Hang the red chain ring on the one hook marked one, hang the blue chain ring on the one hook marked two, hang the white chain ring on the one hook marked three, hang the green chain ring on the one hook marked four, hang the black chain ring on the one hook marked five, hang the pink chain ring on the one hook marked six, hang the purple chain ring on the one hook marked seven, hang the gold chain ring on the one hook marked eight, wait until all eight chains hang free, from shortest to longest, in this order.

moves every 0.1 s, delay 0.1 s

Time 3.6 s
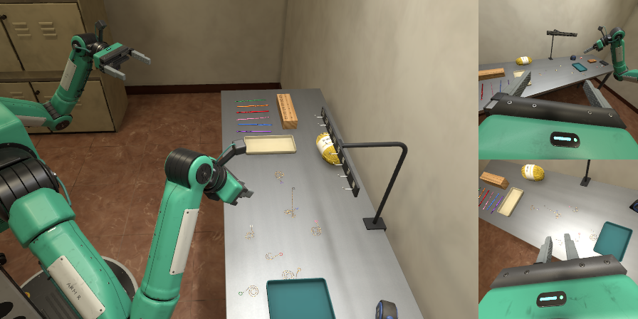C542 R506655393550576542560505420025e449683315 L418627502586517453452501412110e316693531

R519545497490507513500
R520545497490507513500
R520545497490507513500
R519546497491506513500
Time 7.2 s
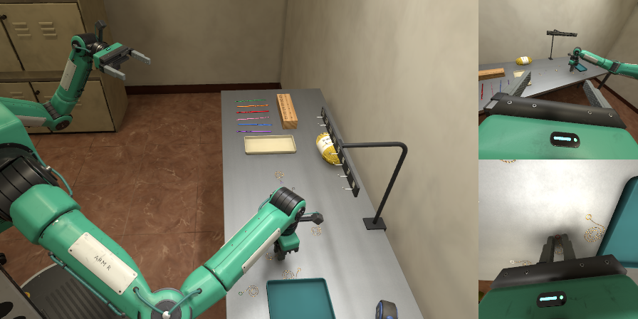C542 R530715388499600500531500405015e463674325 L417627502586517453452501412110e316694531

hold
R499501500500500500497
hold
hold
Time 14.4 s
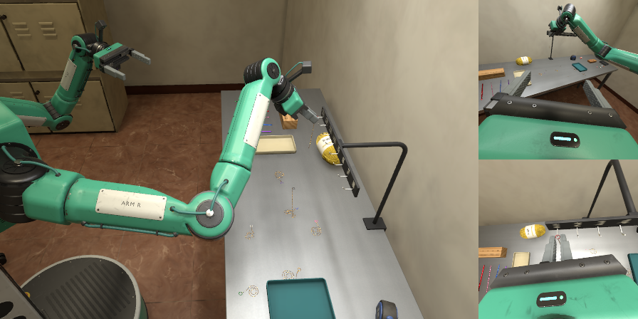C542 R554638447572568512516500401009e484645365 L418627502586517453452501412110e316693531

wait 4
R498498500
hold
hold
R498498500500500500516
hold
hold
hold
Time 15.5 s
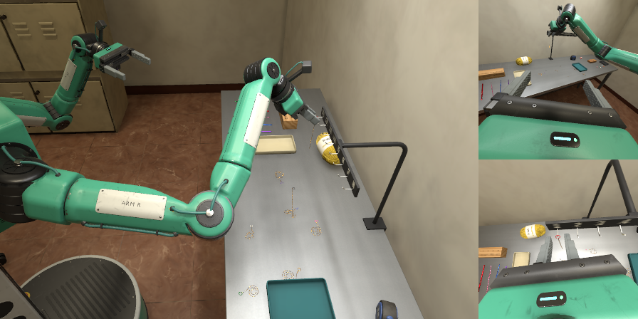C542 R554637447572568512516500401025e484645365 L417627502586517453452501412110e316693531

hold
hold
hold
hold
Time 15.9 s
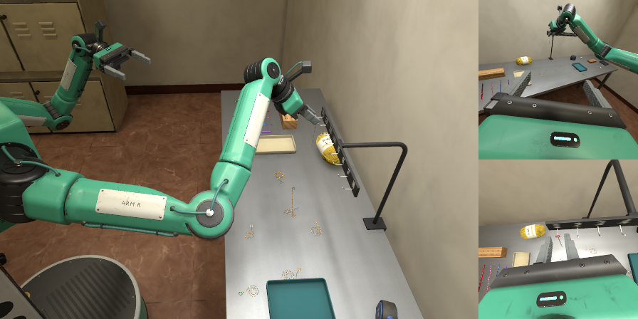C542 R554637447572568512516500401025e484645365 L417627502586517453452501412110e316693531

hold
hold
hold
hold
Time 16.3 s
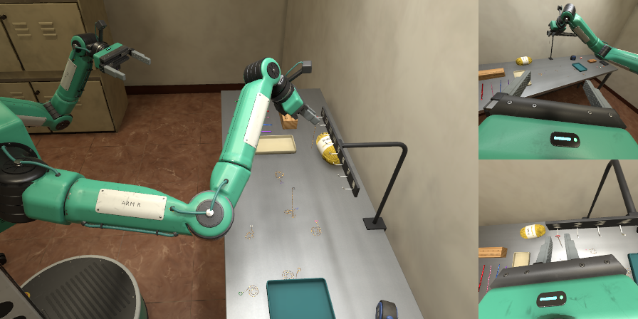C542 R554637447572568512516500401025e484645365 L418627502586517453452501412110e316693531

hold
hold
hold
R496498500
R494497500500499501500
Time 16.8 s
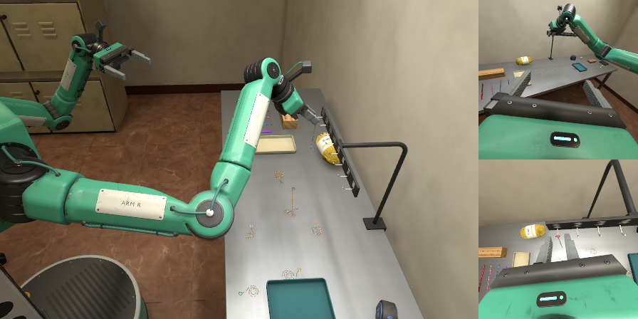C542 R554637447572568512516500401025e484645365 L418627502586517453452501412110e316693531

R491501498499497503500
R488508496499496504500
R487521493499494507500
R488532490498491509500
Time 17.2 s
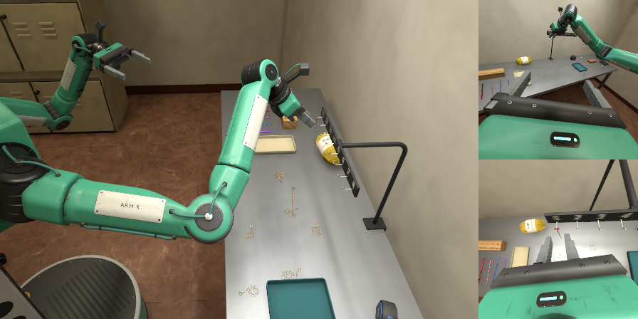C542 R550640447568572515521500402025e483645363 L417627502586517453452501412110e316693531

R489540488497490509500
R489545486497489508500
R488545484498489506500
R488544482499489504500
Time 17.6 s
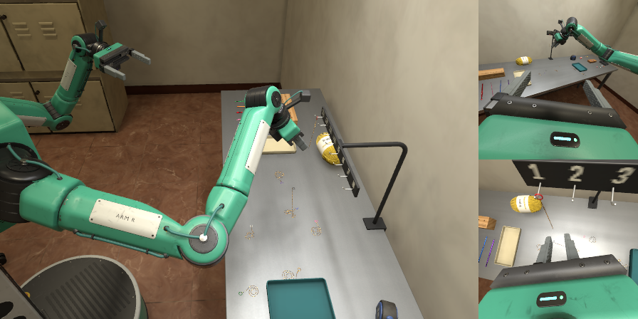C542 R546659441555581521536499407025e481650353 L418627502586517453452501412110e316693531

R488543480500489502500
R488544478499489501500
R488543478498489503500
R488543479497489505500
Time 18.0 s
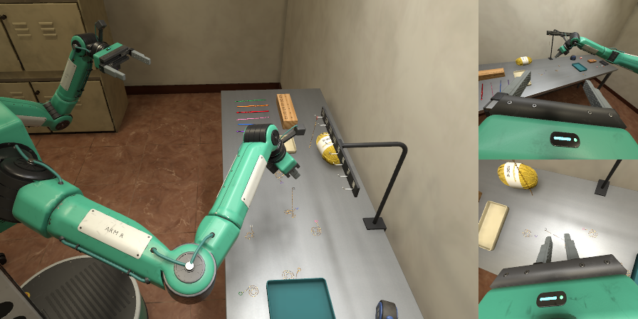C542 R541679432549583528551499414025e476652336 L417627502586517453452501412110e316693531

R488543478495489507500
R489542478494489509500
R493539480492489509500
R499533484491489509500
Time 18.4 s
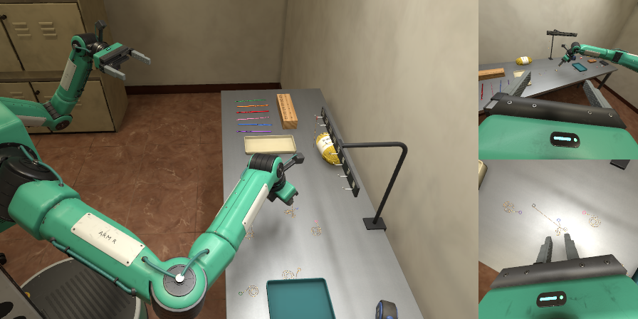C542 R537699423534590529565500424025e472651327 L417627502586517453452501412110e315693531

R508524489491489509500
R517516494491489509500
R524508498490490508500
R528504501490490507500
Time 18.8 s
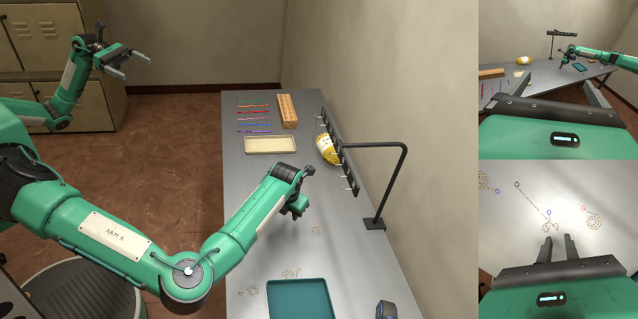C542 R543709418517597520577500436025e474655333 L418627502586517453452501412110e316693531

R529502502490489506500
R529501502490490506500
R526500501491492504500
R522500501492493503500
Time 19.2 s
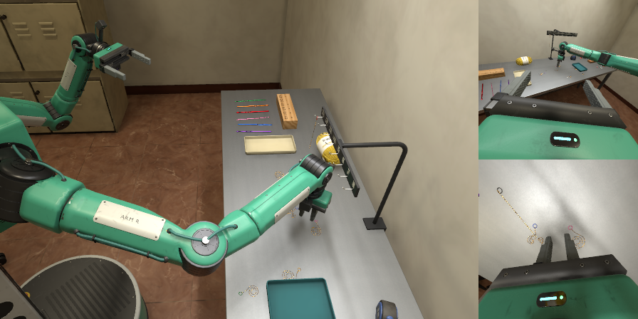C542 R556710419504600508586501449025e480658354 L418627502586517453452501412110e315693531

R515499500494495502500
R509498500496497500500
hold
hold
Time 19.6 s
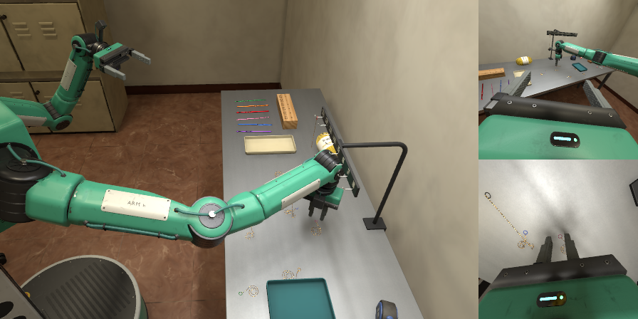C542 R562711419500600501589500455025e482656370 L417627502586517453452501412110e315693531

hold
R501501500500502500492
R503504500500504500500
R503507500500505500500
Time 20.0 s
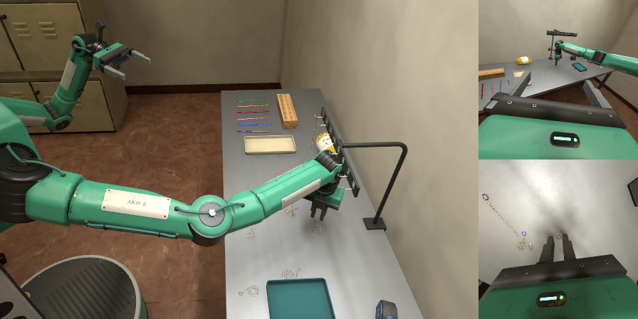C542 R563712419500600501588500453017e482656371 L417627502586517453452501412110e315693531

R502509500500504500500
R500508500500502499500
R499504500
R499502499
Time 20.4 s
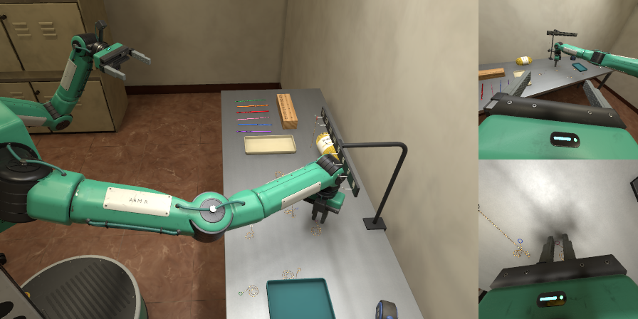C542 R564715420501600501586500449018e482656374 L418627502586517453452501412110e316693531

hold
hold
hold
hold
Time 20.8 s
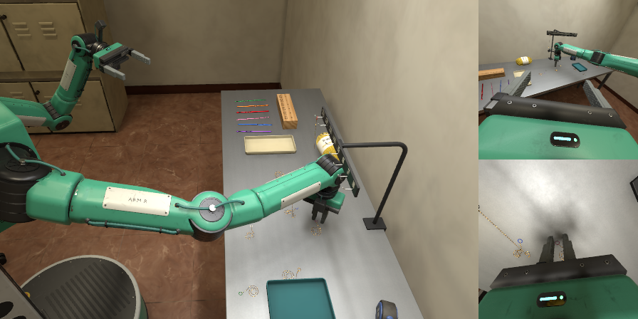C542 R564715420501600501586500449018e482656375 L417627502586517453452501412110e316693531

hold
hold
R498499499
R497497499
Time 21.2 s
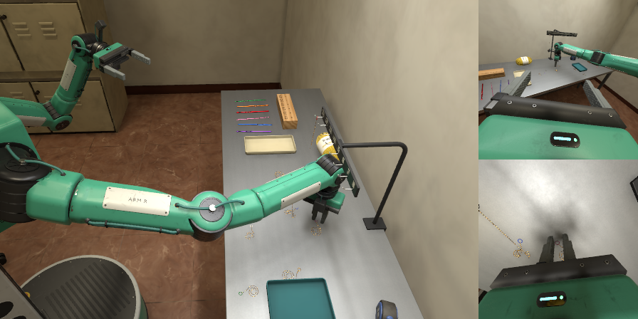C542 R564715420501600501586500449017e482656375 L417627502586517453452501412110e316693531

R496497499
R495497499
R496500500
R498503500
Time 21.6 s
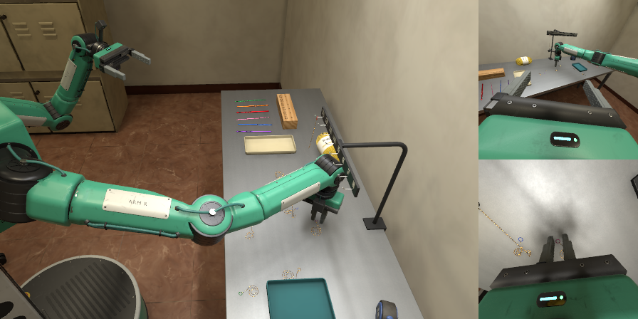C542 R563715419501600501586499449017e482657372 L417627502586517453452501412110e316693531

hold
hold
hold
hold
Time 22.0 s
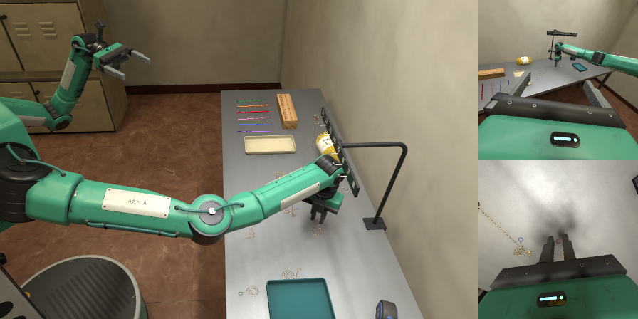C542 R563715419501600501586500449017e482657373 L417627502586517453452501412110e315693531

hold
hold
hold
hold
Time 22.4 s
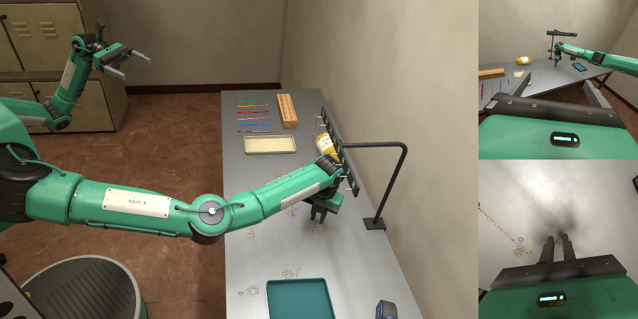C542 R563715419501600501586500449017e482657373 L417627502586517453452501412110e316693531

R498502500500500500497
R498502500500500500496
hold
R499502499500500500497
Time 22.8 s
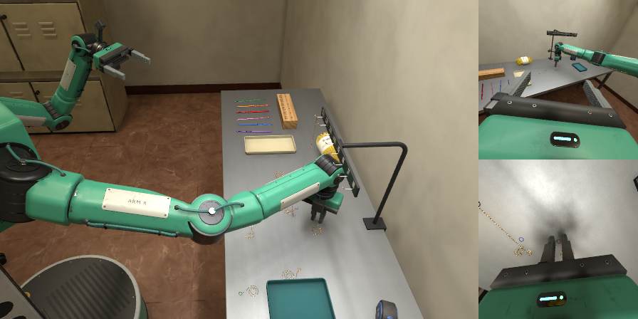C542 R563715419500600501586500449014e482657373 L417627502586517453452501412110e316693531

hold
R499502499500500499497
hold
hold
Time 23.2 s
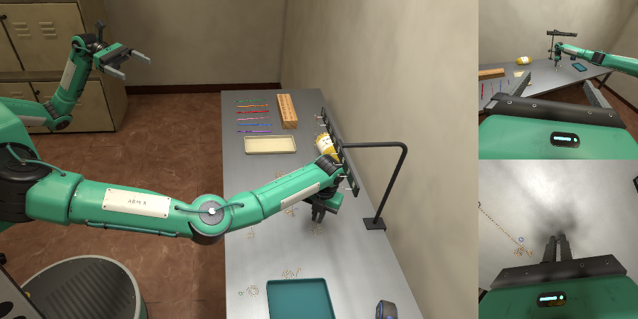C542 R563715420501600501586500449009e482657373 L417627502586517453452501412110e316693531

hold
hold
hold
hold
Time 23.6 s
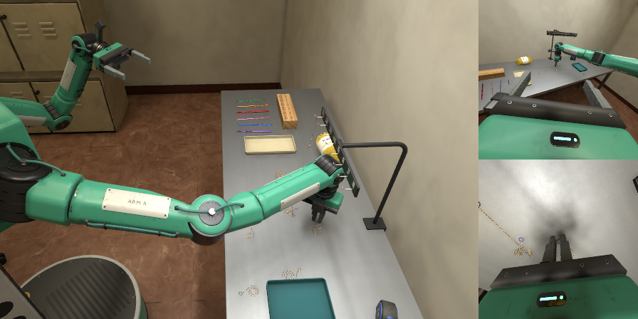C542 R563715420501600501586500449009e482657372 L417627502586517453452501412110e316693531

hold
hold
hold
hold
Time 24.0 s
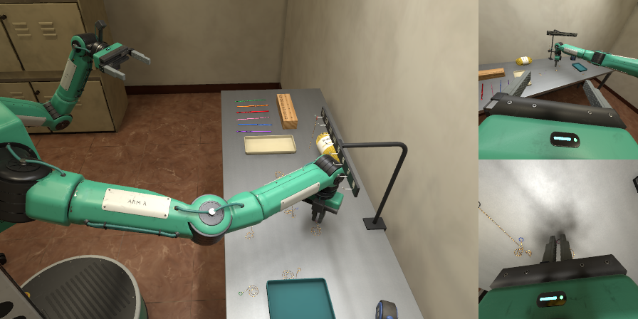C542 R563715420501600501586500449009e482657372 L417627502586517453452501412110e316693531

hold
hold
hold
hold
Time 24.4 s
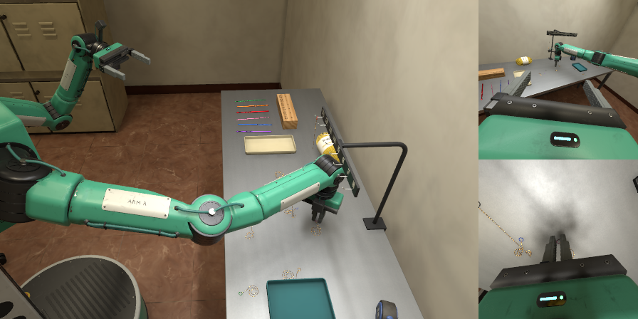C542 R563715420501600501586500449009e482657372 L417627502586517453452501412110e316693531

hold
R499500499
R498497500
R493494500500498500500
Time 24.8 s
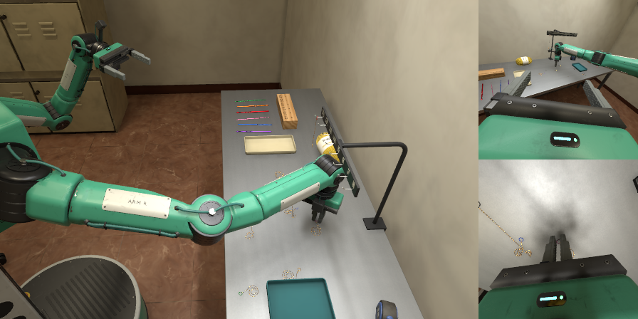C542 R563715419501600501586500449009e482657372 L417627502586517453452501412110e316693531

R486491500500495500500
R478492501500492499500
R470495502500489500500
R465498502500487500500
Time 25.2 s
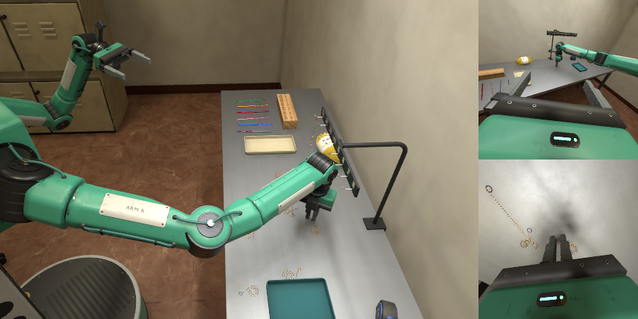C542 R556713420501600501590499457009e481658365 L417627502586517453452501412110e316693531

R465498502500487500500
R465498502500487501500
R465499502500487501500
R467500502500488501500
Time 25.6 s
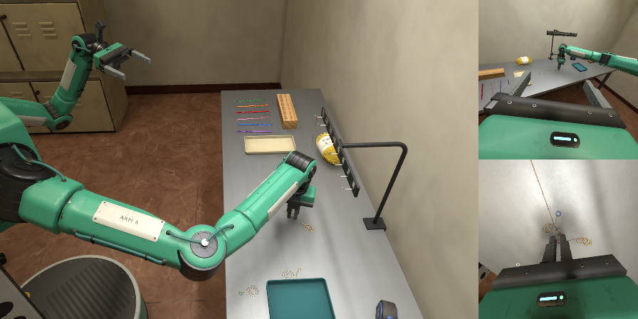C542 R541713421501600500597499476009e479659352 L417627502586517453452501412110e315693531

R472500502501490501500
R481503501501493501500
R490504500500496500500
R495504501
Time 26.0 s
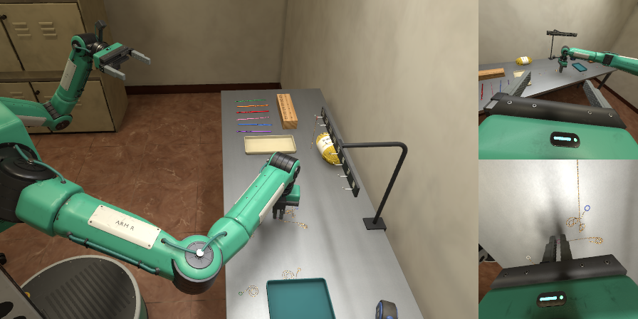C542 R531714421501600501599500489009e477658345 L417627502586517453452501412110e316693531

R498502501
hold
hold
hold
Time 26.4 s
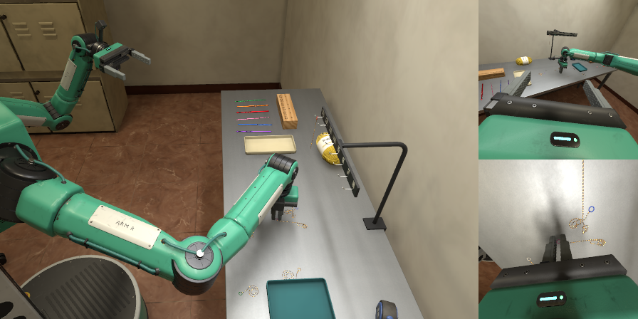C542 R531715421501600501600499490009e477659345 L418627502586517453452501412110e316693531

R499499500500500500516
hold
hold
R498499500
